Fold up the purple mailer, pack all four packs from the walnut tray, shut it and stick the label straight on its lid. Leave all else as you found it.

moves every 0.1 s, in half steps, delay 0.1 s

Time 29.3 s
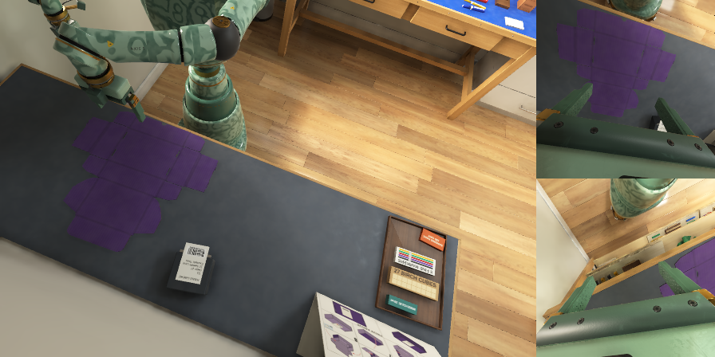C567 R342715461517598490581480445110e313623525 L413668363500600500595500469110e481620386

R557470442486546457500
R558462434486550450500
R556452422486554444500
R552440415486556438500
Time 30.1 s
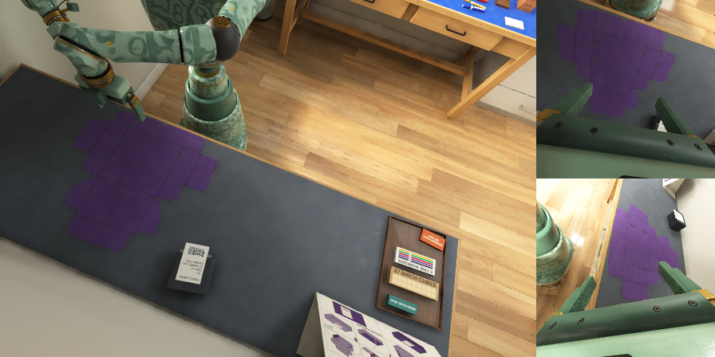C567 R362695430556561444490437423110e314637527 L413668363500600500595500469110e481620386

R503400399500558411500e501546473
R491404401506556407500e501544467
R484410403511554404500e502544458
R478418407515550401500e503540450
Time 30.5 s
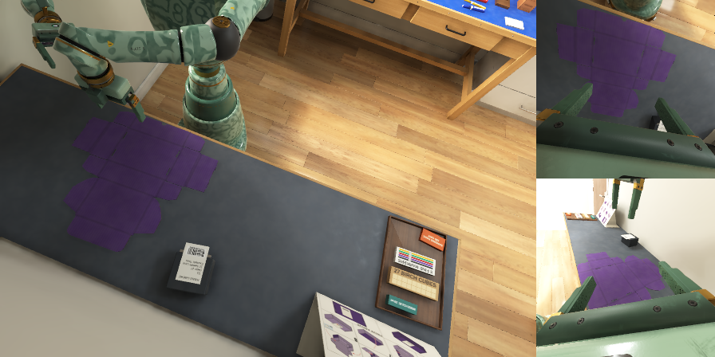C567 R363676409553526419427465441110e314646521 L413668363500600500595500469110e481620386

R476432413519544401500e503536444
R479450416527538401500e504530437
R486464421531534403500e504522431
R499482427538530407500e505514427
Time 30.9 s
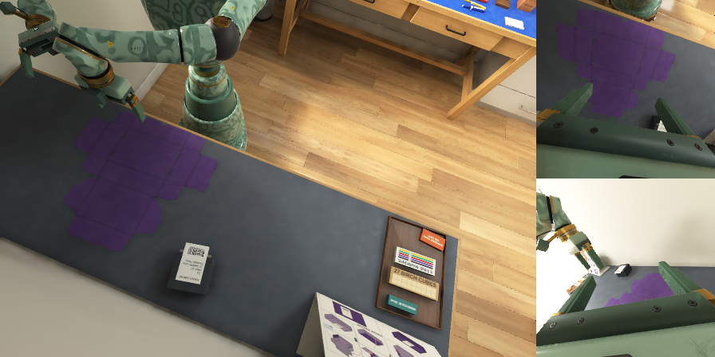C567 R358662390534506406410532470110e315653509 L413668363500600500595500469110e481620386

R511494436543528411500e506506424
R527506444547524417500e507496422
R540516453551520423500e510488419
R553522466556518433500e510476421
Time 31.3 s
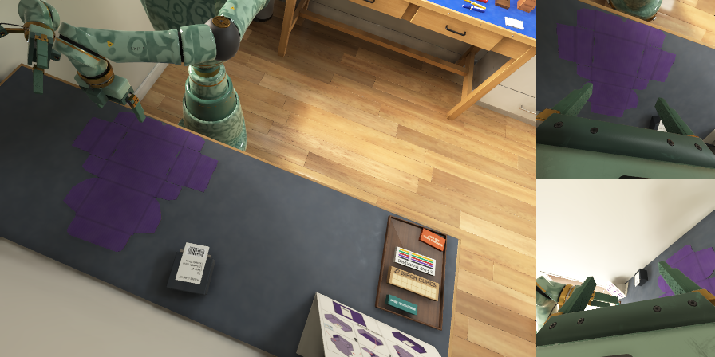C567 R359661377519516403447585504110e316655493 L413668363500600500595500469110e481620386

R564526481560514441500e511464423
R570526495561514450500e514460426
R571526509561514460500e517456430
R571526521560512469500e520450433
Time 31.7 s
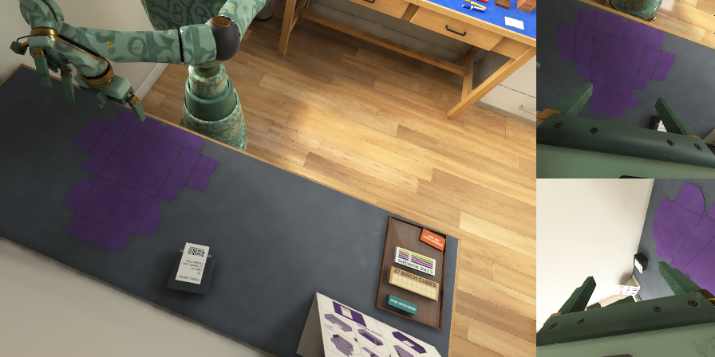C567 R371666371520545413491589544110e318649477 L413668363500600500595500469110e481620386

R565524532559512477500e520444439
R557520542559512485500e522442444
R550514550556512493500e525440448
R542508555552512498500e524440458
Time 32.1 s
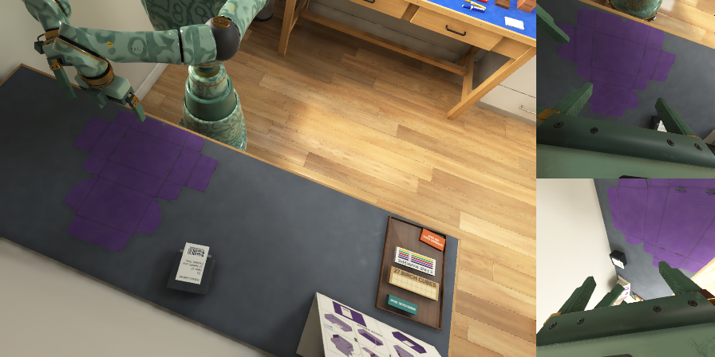C567 R383671376523569432510568573110e323638464 L413668363500600500595500469110e481620386

R532506558548514502500e524440464
R523502559545514506500
R518498557541512511500
R511492553536510511500
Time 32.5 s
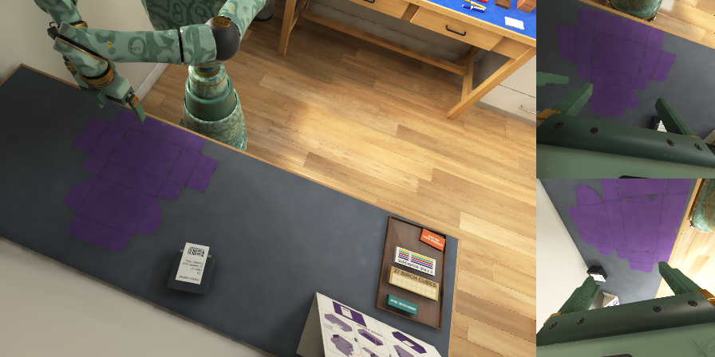C567 R391672387519589458520539590110e328626457 L413668363500600500595500469110e481620386

R506490549532510512500
R503490546528510512500
R501490539523510513500
R499490533519508511500
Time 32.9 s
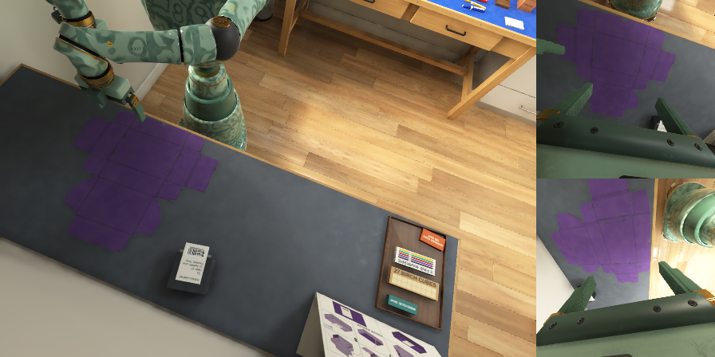C567 R393670399508598482527516595110e332616453 L413668363500600500595500469110e481620386

R499490527516506510500
R499490521512504509500e513484492
R499494515508504507500
R499496508505502504500
